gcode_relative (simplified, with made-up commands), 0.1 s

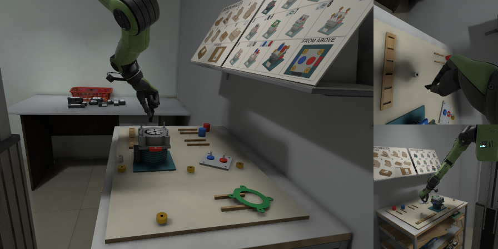R 208 -464 954, -38 -26 -89, 78 -61 -15, 0, tips 15 40 124, 16 54 126, 7 44 65, -10 42 57. Base. Camera -670 -466 1193, 94 -15 -30, -14 -99 7

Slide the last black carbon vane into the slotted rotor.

M100 (base) 0.0 0.0 -0.8
